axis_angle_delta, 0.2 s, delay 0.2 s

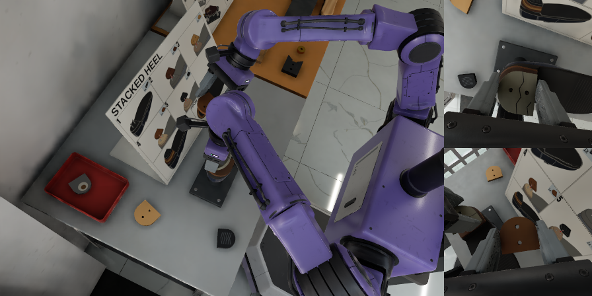R 553 27 227, 21 50 -84, 93 -38 0, 55. L 478 128 177, 3 0 -100, 14 -99 0, 55. Base. Camera 394 469 940, 9 -43 -90, -88 -45 13

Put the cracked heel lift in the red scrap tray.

right position: 0.0 0.0 0.0; gripper: 4.5
left position: 0.6 0.7 2.8; rotation: 0.05 -0.99 -0.14 1.8; gripper: 4.5
base: 0.0 0.0 0.0
